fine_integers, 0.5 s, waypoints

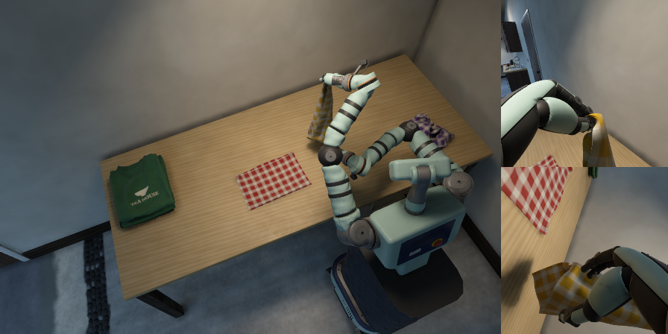R 520 77 981, 70 -39 -59, 57 81 14, 60, tips 12 3 105, 18 76 105, 3 76 105. L 655 87 1323, 73 -5 -68, -30 -92 -26, 0, tips 11 -35 105, 19 -40 105, 4 -39 106. Base. Camera -220 658 2394, 50 -12 -86, -38 -92 -9
52009,7660,98095,7362,20846,-1874,6002,1238,316,10450,1810,7574,10496,304,7582,10538,65478,8732,132288,-27135,5893,-11947,0,1111,-3514,10511,1869,-4027,10489,402,-3897,10594,0,0,0

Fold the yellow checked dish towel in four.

52393,11701,96615,4866,19148,-3175,6041,1249,312,10446,1806,7595,10494,308,7602,10540,65475,8758,132295,-27130,5891,-11951,0,1680,-6850,8719,1384,-1855,9269,428,-2705,9835,0,4,0
